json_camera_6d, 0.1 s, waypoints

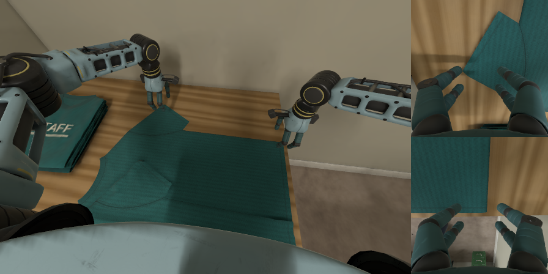R 281 -3 584, 1 52 85, 14 -85 52, 60, tips 19 -38 131, 19 38 131, -19 37 131, -19 -38 131. L -185 -151 678, 0 53 85, -14 84 -53, 60, tips 19 38 131, 19 -38 131, -19 -38 131, -19 38 131. Base. Head 8 58. Camera 1372, 0 -53 -85
{"right": {"position": [0.281, -0.003, 0.584], "rotation": [-0.991, -0.114, 0.076, 0.137, -0.845, 0.516], "gripper": 0.060, "thumb": [0.019, -0.038, 0.131], "index": [0.019, 0.038, 0.131], "middle": [-0.019, 0.037, 0.131], "ring": [-0.019, -0.038, 0.131]}, "left": {"position": [-0.185, -0.151, 0.678], "rotation": [0.991, 0.116, -0.071, -0.136, 0.839, -0.526], "gripper": 0.060, "thumb": [0.019, 0.038, 0.131], "index": [0.019, -0.038, 0.131], "middle": [-0.019, -0.038, 0.131], "ring": [-0.019, 0.038, 0.131]}, "base": [0.000, 0.000, 0.000], "head": [0.140, 1.012]}

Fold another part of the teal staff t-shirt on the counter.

{"right": {"position": [0.281, 0.001, 0.594], "rotation": [-0.991, -0.117, 0.071, 0.137, -0.839, 0.527], "gripper": 0.058, "thumb": [0.019, -0.037, 0.131], "index": [0.019, 0.037, 0.131], "middle": [-0.019, 0.036, 0.131], "ring": [-0.019, -0.037, 0.131]}, "left": {"position": [-0.185, -0.149, 0.689], "rotation": [0.991, 0.116, -0.071, -0.136, 0.839, -0.527], "gripper": 0.057, "thumb": [0.019, 0.036, 0.131], "index": [0.019, -0.035, 0.131], "middle": [-0.019, -0.035, 0.131], "ring": [-0.019, 0.035, 0.131]}, "base": [0.000, 0.000, 0.000], "head": [0.142, 1.012]}
